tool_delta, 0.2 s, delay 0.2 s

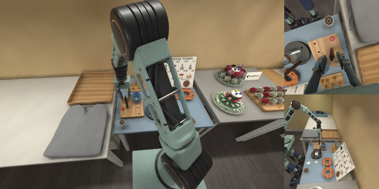R -122 586 467, 0 100 0, -100 0 -4, 42. Base. Camera 762, 0 76 64, 100 0 0

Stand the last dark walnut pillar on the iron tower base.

R500500520500500500500 B500500500
